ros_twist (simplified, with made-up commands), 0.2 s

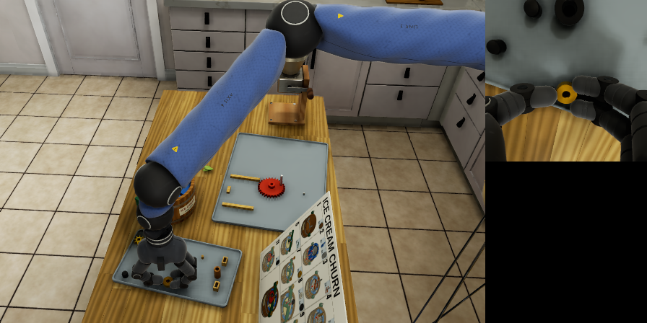R 868 97 16, 0 1 -100, -96 -29 -1, 15, tips 0 -22 159, 15 16 161, -15 16 161. Base. Camera 581 627 947, 14 -73 -67, -98 -20 1

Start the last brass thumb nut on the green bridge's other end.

twist: {linear: {x: 0.000, y: 0.000, z: 0.000}, angular: {x: 0.00, y: 0.00, z: 0.00}}
gripper: {position: 0.000}
thumb: {thumb_x: 0.000, thumb_y: 0.021, thumb_z: -0.013}
index: {index_x: 0.000, index_y: -0.017, index_z: -0.008}
middle: {middle_x: 0.000, middle_y: -0.017, middle_z: -0.008}
cmd_vel: {linear: {x: 0.000, y: 0.000}, angular: {z: 0.00}}
